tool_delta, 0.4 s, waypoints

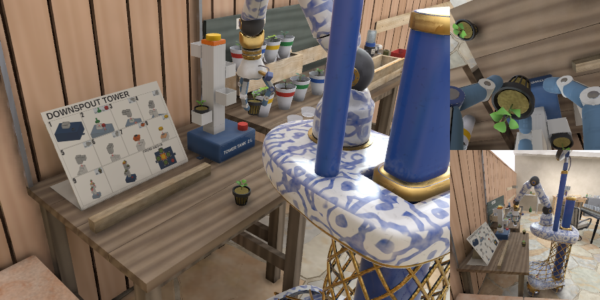R 89 469 1286, 4 100 7, -100 4 -1, 57, tips 0 -39 147, 29 17 146, -32 19 147. Base. Camera 710, 0 45 90, 100 0 0

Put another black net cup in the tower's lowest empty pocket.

R466508452491491423496t500504500i501501500m502497499 B500500500
